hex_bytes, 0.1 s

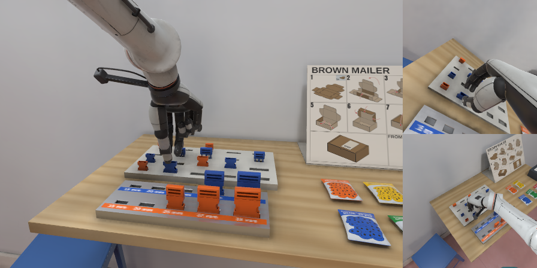R -79 248 654, 1 100 4, 19 -4 98, 23, tips 21 45 176, 34 89 178, 9 88 178, -14 57 94, -31 55 84. Base. Camera 318, 0 30 96, 100 1 0

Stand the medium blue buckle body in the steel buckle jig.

7FF7FF81D800800800D56800800800800800800800800800800800800800800800800800800
